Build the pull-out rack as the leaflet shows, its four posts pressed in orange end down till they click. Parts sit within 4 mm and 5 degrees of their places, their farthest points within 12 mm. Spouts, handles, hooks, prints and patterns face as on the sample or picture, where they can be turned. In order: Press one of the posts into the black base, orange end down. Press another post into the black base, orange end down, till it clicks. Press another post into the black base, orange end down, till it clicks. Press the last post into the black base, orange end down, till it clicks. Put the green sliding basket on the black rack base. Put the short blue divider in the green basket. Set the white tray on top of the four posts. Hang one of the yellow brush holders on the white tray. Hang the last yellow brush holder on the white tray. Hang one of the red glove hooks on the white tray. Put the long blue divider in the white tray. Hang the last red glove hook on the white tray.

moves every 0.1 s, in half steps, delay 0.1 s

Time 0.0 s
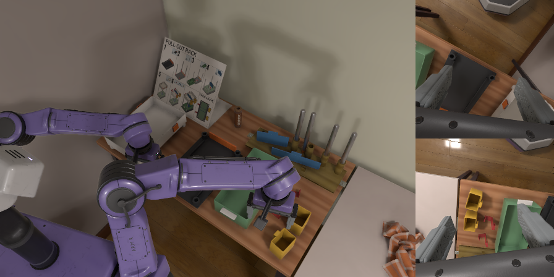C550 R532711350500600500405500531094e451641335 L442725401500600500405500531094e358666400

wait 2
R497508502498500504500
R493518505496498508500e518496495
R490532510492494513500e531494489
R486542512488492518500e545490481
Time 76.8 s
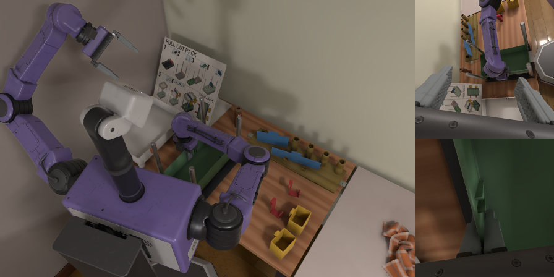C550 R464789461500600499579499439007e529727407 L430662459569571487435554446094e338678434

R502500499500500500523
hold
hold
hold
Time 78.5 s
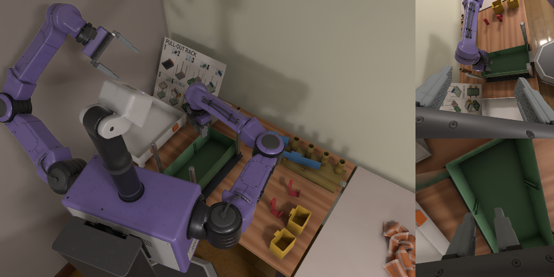C550 R483757469500600500560500420030e537709406 L430662459569571487435554446094e337678434

R615456547500544500500e522476483
R615466547500544500500e516478488
R617478547500542500500e510486493
R618490545502542499500e506494498
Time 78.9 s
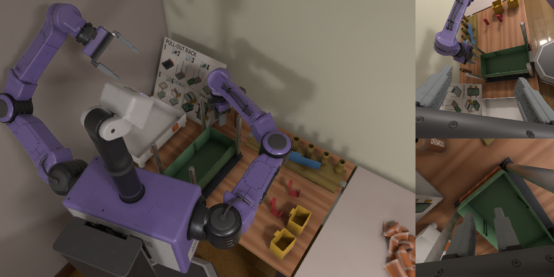C550 R503749477499600499536500407030e542704403 L430662459569571487435554447094e338678433

R621504539500542497500e505504496
R621516532500542497500
R620530521500542500500
R617540510502542499500
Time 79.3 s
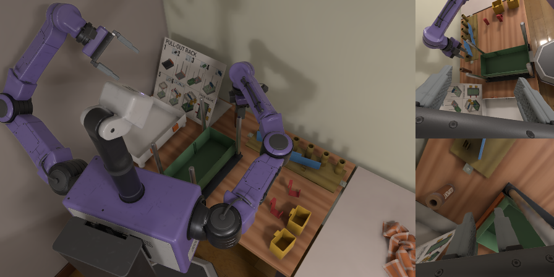C550 R521749483499600499514500401030e543703403 L430662459569571487435554446094e338678433

R616550496502542499500
R616560486500542497500e532528476
R611564478502540499500e534534472
R601562478502538499500
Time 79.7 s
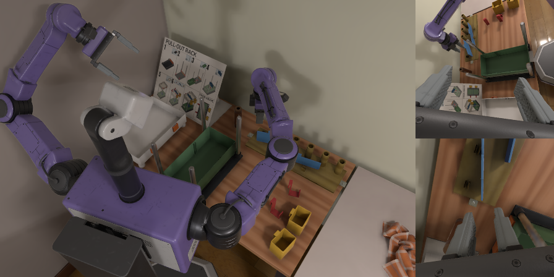C550 R544759483500600500486500401030e547706400 L430662459569571487435554446094e338678433

R576548481502528499500
R552534486500520500500
R527516493500510500500
hold
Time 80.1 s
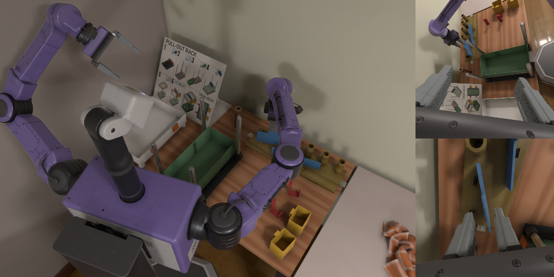C550 R557767480499600500470500405030e551710396 L430662459569571487435554446094e338678433

R502500499
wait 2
R500504500
R500512500
R500524500499500498500
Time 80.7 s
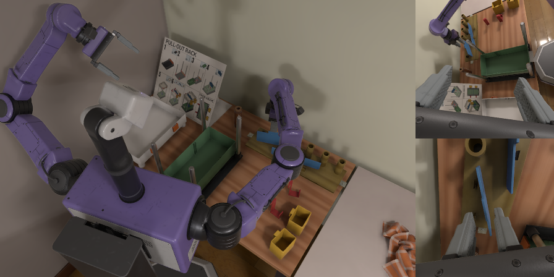C550 R558767480500600500469500405030e551711396 L430662459569571487435554446094e338678433

R499536498
R497546500
R497552500
R500550500
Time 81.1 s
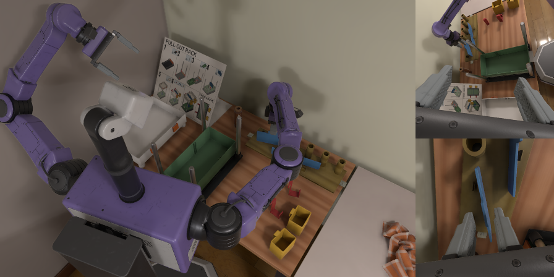C550 R558773480500600500469500405030e550713396 L430662459569571487435554446094e338678433

R500544500
R500532500
R500522500e496518501
hold
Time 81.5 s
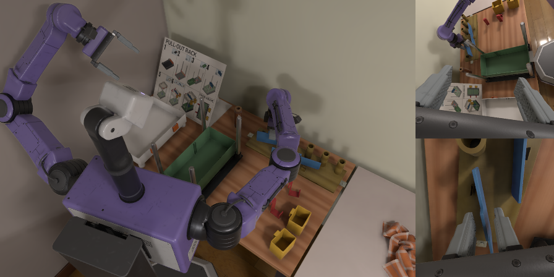C550 R557781480500600500469500405030e549716397 L430662459569571487435554446094e338678433

hold
hold
hold
R500500500500500500470
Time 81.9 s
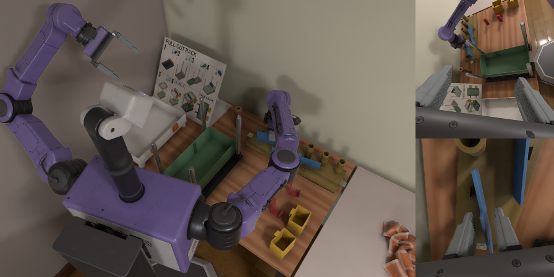C550 R557782480500600500469500405030e549717397 L430662459569571487435554446094e338678433

hold
hold
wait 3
R500496500
R500492500
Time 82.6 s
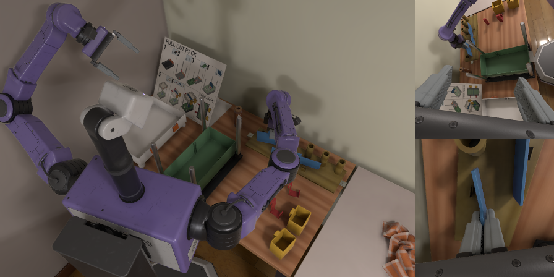C550 R557782480500600500469500405008e549717397 L430662459569571487435554446094e338678433

R500478500
R500466500
R500454500
R500450500
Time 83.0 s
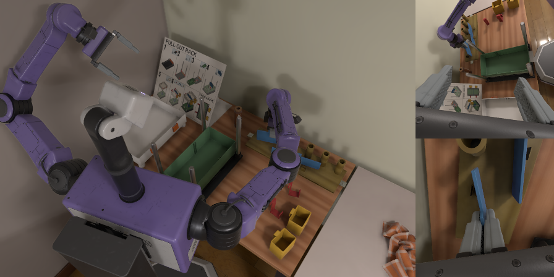C550 R557779480500600500469500405008e549716397 L430662459569571487435554446094e338678433

R500458500
R499468498
R499482498
hold
